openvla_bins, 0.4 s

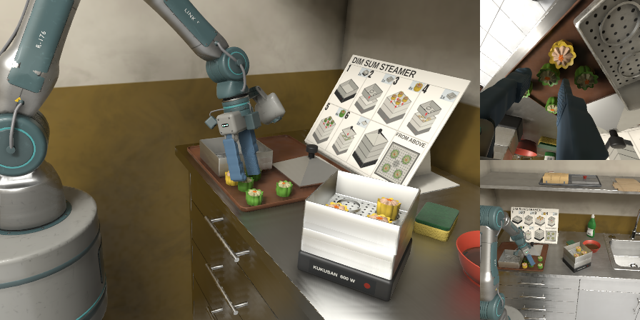R 28 25 1013, 23 95 21, 54 -30 79, 47. Camera 446, 2 -93 -37

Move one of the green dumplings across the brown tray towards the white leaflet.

128 141 133 128 128 128 134
